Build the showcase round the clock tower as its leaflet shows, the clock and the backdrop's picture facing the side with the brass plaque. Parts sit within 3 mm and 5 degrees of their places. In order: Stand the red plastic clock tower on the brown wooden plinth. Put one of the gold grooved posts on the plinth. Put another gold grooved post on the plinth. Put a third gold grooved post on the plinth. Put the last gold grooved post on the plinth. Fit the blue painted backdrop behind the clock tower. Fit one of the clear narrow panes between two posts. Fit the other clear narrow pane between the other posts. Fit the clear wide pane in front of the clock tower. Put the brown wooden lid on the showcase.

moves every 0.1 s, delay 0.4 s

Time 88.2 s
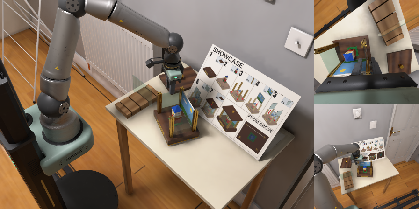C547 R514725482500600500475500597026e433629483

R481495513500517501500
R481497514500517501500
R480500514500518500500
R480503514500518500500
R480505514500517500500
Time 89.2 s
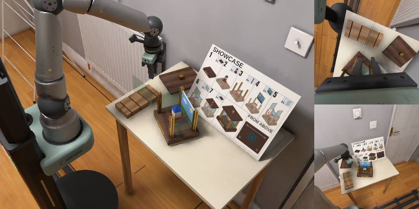C547 R495718496501600500542500591026e416622475

R488515509500515500500
R492515506500511500500
R496513503500506500500
R497509501501503500500
R499505500
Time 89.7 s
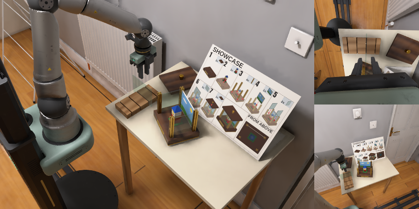C547 R486725503500600500569500572026e411622476

hold
hold
hold
hold
R500510500
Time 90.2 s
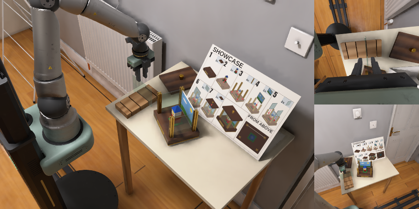C547 R484730504500600500575500566026e411623480

R500519500
R501522501499500500500
R500520500
R500515500
R500508500
R500504500
R500501500
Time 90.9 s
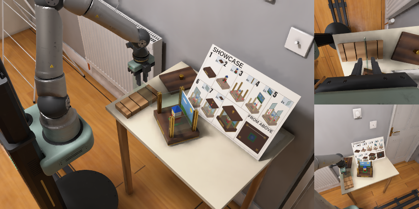C547 R484738504500600499575500566026e413625485

hold
R500500500500500500474
hold
hold
hold
